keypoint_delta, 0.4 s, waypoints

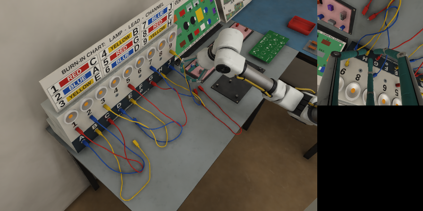R 129 805 742, -37 86 35, -69 -1 -72, 24, tips 0 -19 200, 15 9 199, -15 10 199. Base. Camera 957, 1 82 58, 100 -1 0

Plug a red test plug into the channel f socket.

R542562526531519475526520467t500500500i500500500m499500500 B500500500
